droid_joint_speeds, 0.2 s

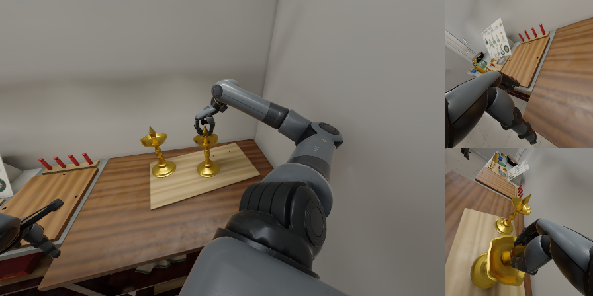R joints -42 77 53 105 100 -70 -19, 408 -581 253, -1 0 -100, 97 24 -1, 22, tips 17 27 123, 25 66 125, 6 66 124, -13 41 58. L joints 83 40 -75 87 -124 71 -110, 606 -18 159, 0 0 -100, -100 0 0, 96, tips 17 13 122, 29 -106 123, 6 -107 125, -18 -107 121. Torso joints 710. Base. Head -65 38. Camera 88 -78 618, 33 -72 -61, -91 -42 0

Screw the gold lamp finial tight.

[-0.25, -0.27, -0.09, 0.84, -1.74, 0.25, 2.78, 0.93, 0.000, 0.000, 0.000, 0.000, 0.000, 0.000, 0.000, 0.000, 0.000, 0.000, 0.000, 0.000, -0.02, -0.01, -0.01, -0.01, -0.02, -0.02, 0.01, 0.00, 0.000, 0.000, 0.000, 0.000, 0.000, 0.000, 0.000, 0.000, 0.000, 0.000, 0.000, 0.000, 0.014, 0.000, 0.000, 0.00, 0.00, 0.00]
